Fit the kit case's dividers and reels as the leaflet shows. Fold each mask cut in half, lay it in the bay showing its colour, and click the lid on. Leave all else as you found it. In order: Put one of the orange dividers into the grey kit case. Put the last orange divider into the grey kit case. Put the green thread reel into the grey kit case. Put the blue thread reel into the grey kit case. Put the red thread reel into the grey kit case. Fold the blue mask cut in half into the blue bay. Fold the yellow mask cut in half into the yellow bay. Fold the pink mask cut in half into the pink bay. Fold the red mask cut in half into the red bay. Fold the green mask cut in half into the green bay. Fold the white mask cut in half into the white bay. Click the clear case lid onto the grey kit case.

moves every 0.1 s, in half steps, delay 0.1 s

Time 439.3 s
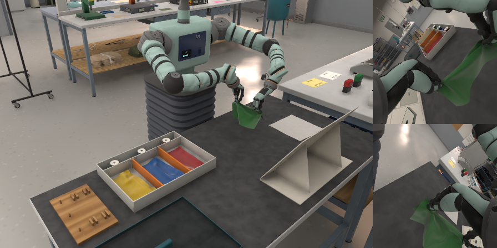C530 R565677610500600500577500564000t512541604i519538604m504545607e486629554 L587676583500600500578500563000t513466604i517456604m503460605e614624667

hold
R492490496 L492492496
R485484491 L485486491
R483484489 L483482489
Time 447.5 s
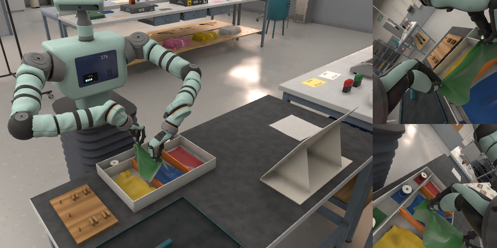C530 R450679515500600500577500564000t512541604i519538604m504545607e369629466 L472679488500600500577500564000t513466604i517456604m503460605e505626572

R492502496 L492504496
R490502495 L492502496
R492502494 L492502496
R492502496 L490502497
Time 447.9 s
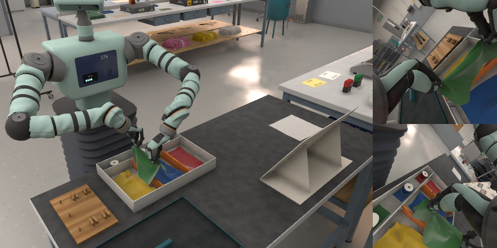C530 R448680514500600500577500563000t512541604i519538604m504545607e367629465 L471680487500600500577500563000t513466604i517456604m503460605e504627571

R492502496 L490502497
R492502496 L492502496
R490502497 L492502496
R490502495 L492502496
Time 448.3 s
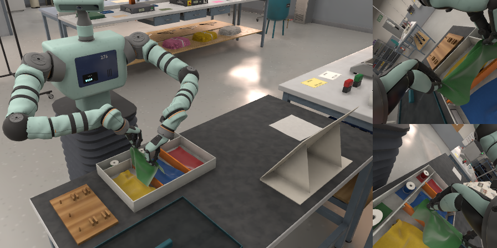C530 R447681512500600500577500563000t512541604i519538604m504545607e365630465 L469681485500600500577500563000t513466604i517456604m503460605e502628569

R492502494 L492500494
R492502496 L490500495
R492502496 L490502497
R492502496 L492502496
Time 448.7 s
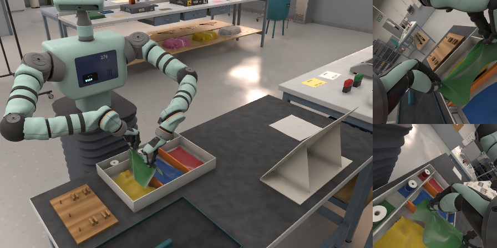C530 R445682511500600500577500563000t512541604i519538604m504545607e363630465 L467682484500600500577500563000t513466604i517456604m503460605e501629567

R492502496 L492502496
R492504496 L492502496
R492504496 L492504498
R492504496 L494504498500500498500
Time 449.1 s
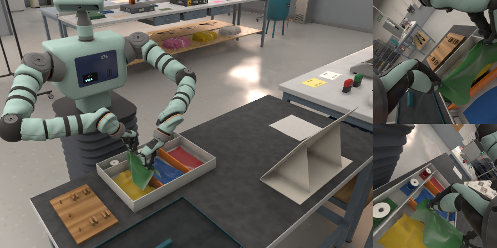C530 R443683509500600500577500563000t512541604i519538604m504545607e360630465 L465683482500600500577500564000t513466604i517456604m503460605e499629566

R494504498 L494504498
R494506498 L494506498
R494508498500500498500 L494506498
R496506498 L494506498502500498500
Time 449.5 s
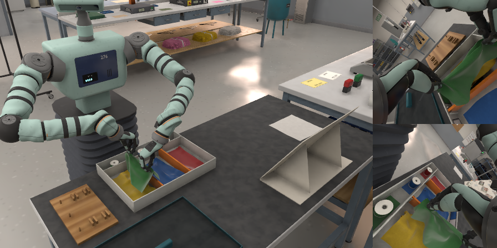C530 R442685508500600500577500563000t512541604i519538604m504545607e359631465 L464685481500600500577500563000t513466604i517456604m503460605e498630565

R496506498 L494506498
R494508498 L496506498
R494506500502500498500 L496506500
R496506500 L496506500
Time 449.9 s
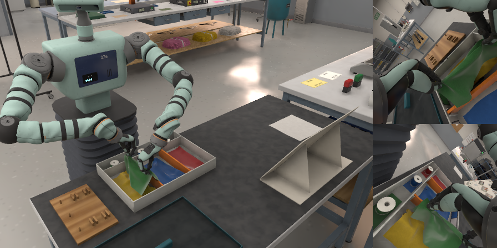C530 R441687507501600501577499563000t512541604i519538604m504545607e357632465 L463687480501600501577498563000t513466604i517456604m503460605e496631563

R496506500 L496506500500500498500
R496508500 L496506498
R496508498 L494506498
hold
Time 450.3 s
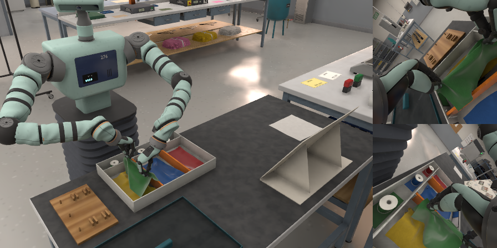C530 R440690507502600501577498563000t512541604i519538604m504545607e355633466 L462689480502600501577498563000t513466604i517456604m503460605e495632562

hold
hold
hold
L500498504502500500500
R500498504 L502498504
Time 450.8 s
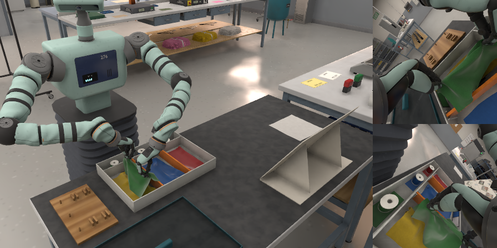C530 R440690507502600501577498563000t512541604i519538604m504545607e355634466 L462690480502600501577498563000t513466604i517456604m503460605e494632562

hold
hold
hold
R502488504 L500486504498500500500
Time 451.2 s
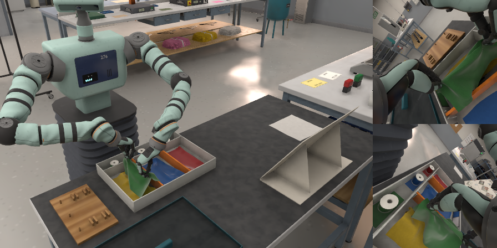C530 R440690507502600501577498563000t512541604i519538604m504545607e355634466 L462690480502600502577497563000t513466604i517456604m503460605e494632562

R504480506 L502476506
R504476508 L502474506498500502500
R504478506498500502500 L502474506
R504480506 L502474506498500502500
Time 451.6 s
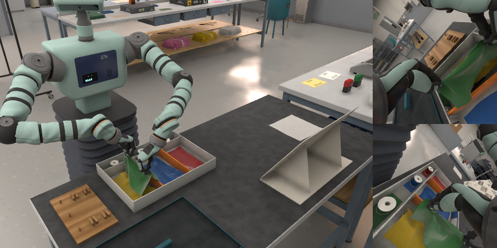C530 R441687507502600501577498563000t512541604i519538604m504545607e356632465 L463687480501600501577498563000t513466604i517456604m503460605e496631563

R504482508 L504478506498500502500
R509488509 L504486508
R511492509 L507490510
R511496511 L509494509
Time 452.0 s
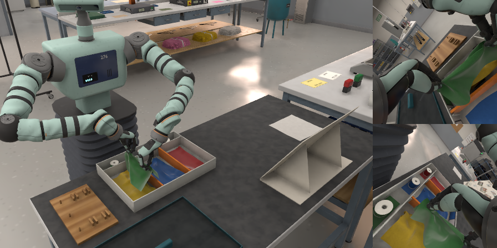C530 R442684509501600501577499563000t512542604i519538604m504545607e359630465 L464683481500600500577500563000t513466604i517456604m503460605e498629564

R511498513 L507496510
R511498511 L507498510
R511500511 L508498508
R511502511 L508500508
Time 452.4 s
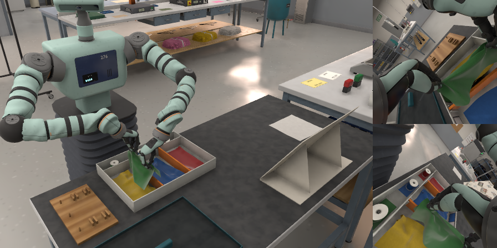C530 R445684511501600501577499563000t512542604i519538604m504545607e362631465 L466682483500600500577500563000t513466604i517456604m503460605e500629566

R509502509 L506502508
R504504506 L504506506
R502508504 L500508504
R500512504 L498510504
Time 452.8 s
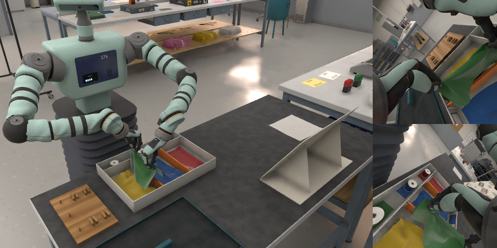C530 R447685512501600501577499564000t512542604i519538604m504545607e364632466 L467683484500600500577500563000t513466604i517456604m503460605e500630567

R498514502 L500512504e498504498
R498514500 L500514502498500500500e496504498
R498514502 L498512502
L498506502
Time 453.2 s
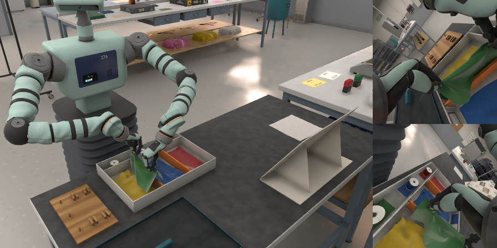C530 R447689512501600501577499563000t512542604i519538604m504545607e364634467 L467687484500600500577500563000t513466604i517456604m503460605e500631567

R498500502
hold
hold
hold
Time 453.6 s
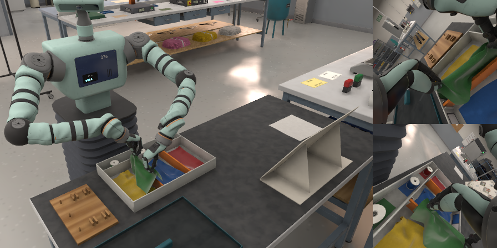C530 R447690512501600501577499563000t512542604i519538604m504545607e364635467 L467688484500600499577500563000t513466604i517456604m503460605e499632567

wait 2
R498498500 L498498502
R494500498 L494502498
R492502496 L492504496
R492502496 L492504496502500498500
R492502496 L492504498
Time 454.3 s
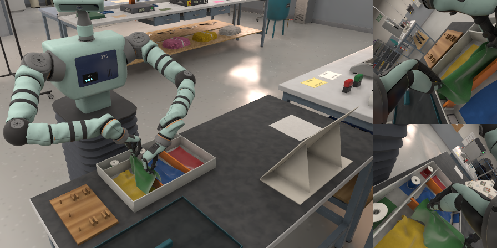C530 R446690511501600501577499563000t512542604i519538604m504545607e362635467 L466689483500600499577500563000t513466604i517456604m503460605e498632567

R492502496 L492502498
R492502496 L494504496
R492502496 L494504496
R492502496 L492504496
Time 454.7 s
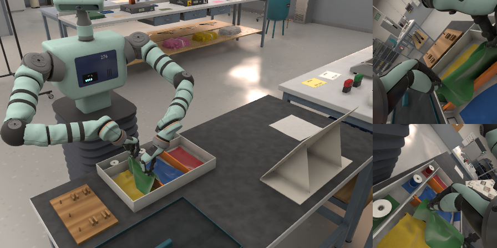C530 R444692510501600501577499563000t512542604i519538604m504545607e360635467 L465691482501600500577499563000t513466604i517456604m503460605e497633565

R492502496500502500500 L492504496
R492502496 L492504498502500498500
R492502496500500500500 L492504498
R492502496 L492502496
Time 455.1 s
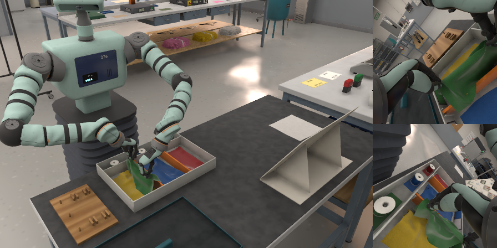C530 R442693509501600501578499563000t512542604i519538604m504545607e358636467 L463692481501600501577498563000t513466604i517456604m503460605e495633563

R494502496 L494502496
R494502496 L494502496
R492502496502500498500 L492504496500500498500
R492502496 L492504496
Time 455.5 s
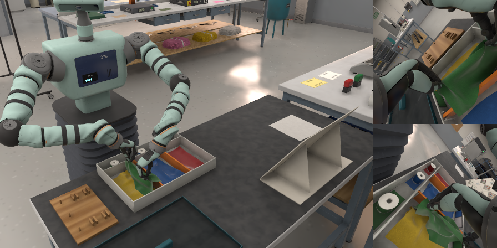C530 R441694507501600501578499563000t512542604i519538604m504545607e357636467 L462694479502600502577498563000t513466604i517456604m503460605e493634562

R492502496 L492502496
R492504496 L492502496502500500500
R492504496 L492502496
R492502496500500498500 L492502498500500498500
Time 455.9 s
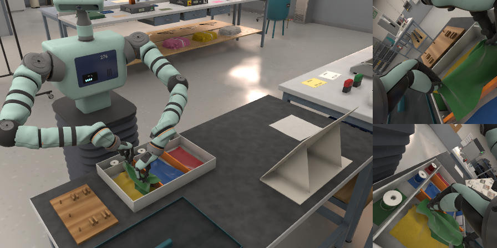C530 R439695506502600502578497563000t512542604i519538604m504545607e354636467 L460695478502600503577496563000t513466604i517456604m503460605e490634560

R492502496 L492502498
R492502496502500500500 L492502496
R494502496502500500500 L492502496500500498500
R494504496 L492502496
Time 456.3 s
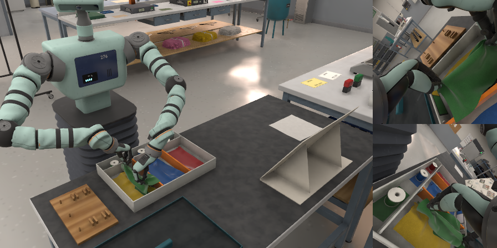C530 R437696505503600503578496563000t512542604i519538604m504545607e352637467 L459696477503600503577496563000t513466604i517456604m503460605e488635558

R492504496500500498500 L492502496
R492504496 L494502498502500500500
R492504498 L494502498
R492504498 L492504496500500498500
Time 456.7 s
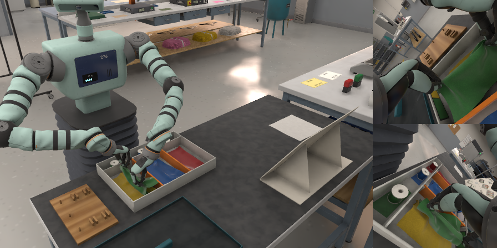C530 R436698503504600503578495563000t512542604i519538604m504545607e349637467 L457698475504600504577494563000t513466604i517456604m503460605e486635556

R494502496502500498500 L492504498
R494502496 L494504498500500498500
R492504496 L494504496
R492506496 L492502496502500498500
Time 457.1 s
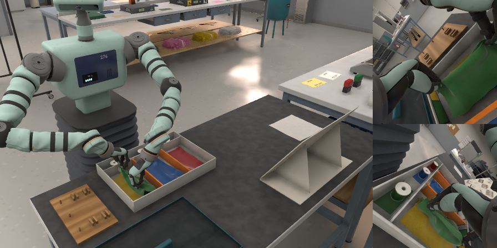C530 R434699502505600504578494563000t512541604i519538604m504545607e347637468 L455699474505600504577493563000t513466604i517456604m503460605e483635555

R494504498500500498500 L494502498
R494504498502500498500 L494504498
R494504498 L494504498500500498500
R494504498 L494504500
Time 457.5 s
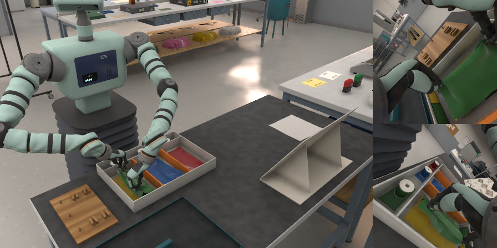C530 R433701501506600505577493563000t512541604i519538604m504545607e345638468 L454701473506600505577492563000t513466604i517456604m503460605e480636553

R494506498500500498500 L494504500
R496506498 L494504498502500498500
R496504498502500498500 L494504498
R494504498 L496504500
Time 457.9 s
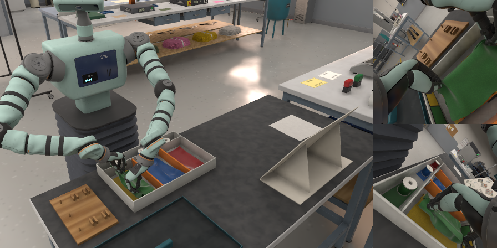C530 R431702500507600505577492563000t512541604i519538604m504545607e344639469 L453703472507600506577490563000t513466604i517456604m503460605e477636551

R496502500
hold
L500496504
hold
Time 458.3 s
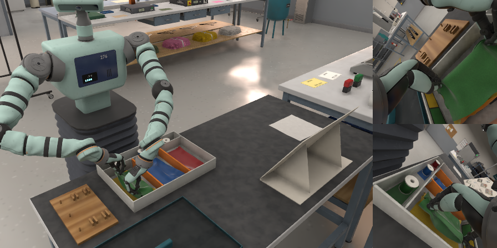C530 R431703499507600506577490563000t512541604i519538604m504545607e343639469 L452704471508599506577490563000t513466604i517456604m503460605e475636551

L498496502
R496498500496500502500 L496498500498500502500
R494500496494500506500 L496500500494500506500
R494500496494500506500 L496500500492500506500
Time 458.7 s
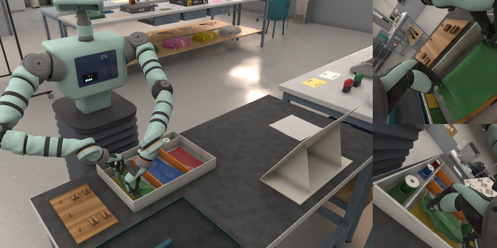C530 R430704499507600505577492563000t512541604i519538604m504545607e343639469 L452704471507600506577491563000t513466604i517456604m503460605e474636551

R494500498494500506500 L496500500494498506500
R494502498494500506500 L496500498494498506500
R494500498494498506500 L496500498494500506500
R496498500
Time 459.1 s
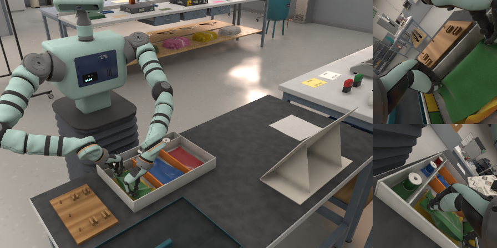C530 R429705498502600501578498563000t512542604i519538604m504545607e344638468 L451705470502600501577498564000t513466604i517456604m503460605e475638552

hold
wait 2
Rt503518492m500489494
Rt502507496i498497498m499495496 Lt501492497i500503499m501499499
Rt501492500i499507501m499505498 Lt500503500i501494501m500491500
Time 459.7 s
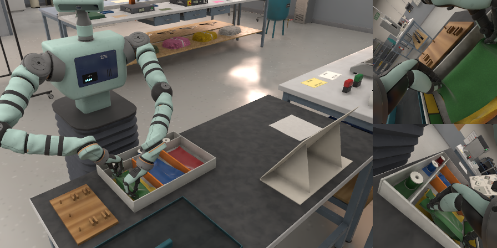C530 R428705497500600500577500564000t512542604i519538604m505545607e344637468 L450705470500600500577500564000t513465604i517456604m503460605e474639552

Rt500485500i499515501m498511499 Lt500510501i501490501m500486501
Rt502485501i499513501m500509499 Lt499513501i501489501m500490500
Rt503479501i500512501m500507499 Li500493501m500487502
Rt501491500i499505500m500502499 Lt499504500m500485502
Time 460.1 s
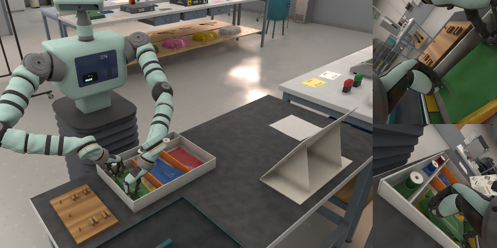C530 R428705498500600500577500564006t512532604i519549605m503553606e344637468 L451705470500600500577500564008t513472604i518448605m504455603e475639552

Rt499496500 Lt500501500m500484503
Rm500499500 Li500501500m500484503
Lm500485503
hold
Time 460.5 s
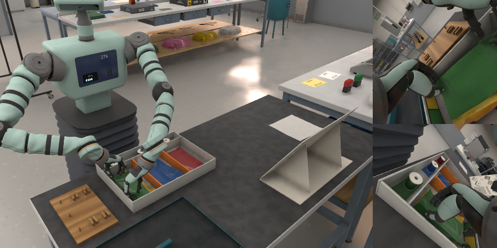C530 R428705498500600500577500564019t513523604i518554605m503555605e344637468 L451705470500600500577500564017t513476604i517445606m504449603e475639552

Lm499488503
hold
hold
Lm499492502
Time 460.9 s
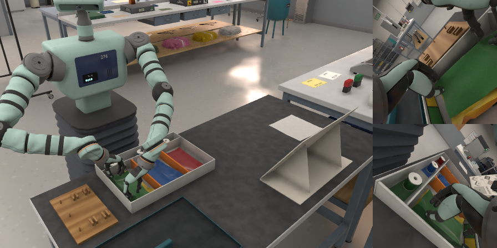C530 R428705498500600500577500564018t512524604i518554605m503555605e344637468 L451705470500600500577500564020t513476604i518446606m504443605e475639552

Lm499493502
Lm499494502
Lm499495502
hold
Lm499496501
hold
Lm499497501
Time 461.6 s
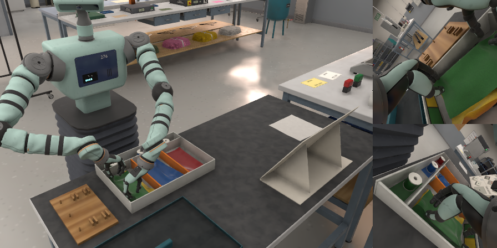C530 R428705497500600500577500564018t512524604i518554605m503555605e344637468 L451705470500600500577500563019t513476604i518446606m503444606e475639552

hold
Lm499497500
R498498500
Lm500497500
hold
R500498502
hold
R498494502 L496494502m500497500
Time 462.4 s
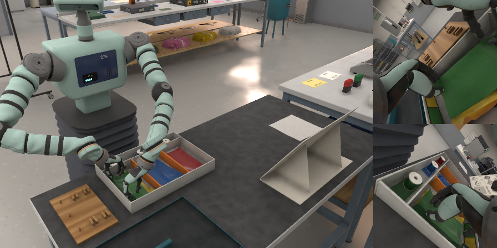C530 R428705497500600500577500564018t512524604i518554605m503555605e344637468 L451705470500600500577500564019t513476604i518446606m503445606e474639552

R498488500 L494488500
R498484500 L492484500
R496484500 L494484502m500497501
R496484500 L496482502
